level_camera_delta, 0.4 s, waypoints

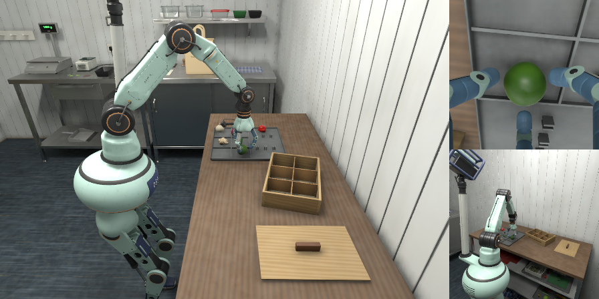R 77 628 1154, -1 100 -1, 44 1 90, 57, tips 0 -36 146, 31 18 146, -31 18 146. Base. Camera 673, -1 49 87, 100 1 0

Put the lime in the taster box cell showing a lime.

R500507500500500500495t500504500i496498500m504498500 B500500500
